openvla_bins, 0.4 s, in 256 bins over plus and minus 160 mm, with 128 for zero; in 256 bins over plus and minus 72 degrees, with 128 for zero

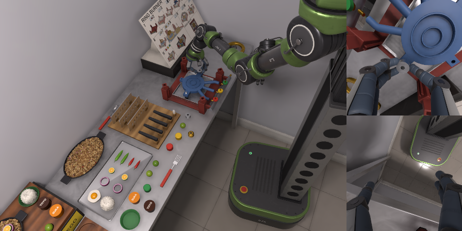R 453 -234 1550, 8 59 80, 5 80 -59, 126, tips 0 -74 145, 12 73 147, -12 73 146. L 135 -238 1504, 23 56 79, -96 25 11, 19, tips 0 18 144, 12 -19 146, -12 -17 147. Base. Camera 2011, -9 -59 -80

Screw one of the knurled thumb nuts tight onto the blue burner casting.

128 128 128 128 128 128 255 128 128 128 128 128 128 128 128 128 125 113 104 127 125 125 76 128 138 129 128 121 128 128 118 128 128 128 128
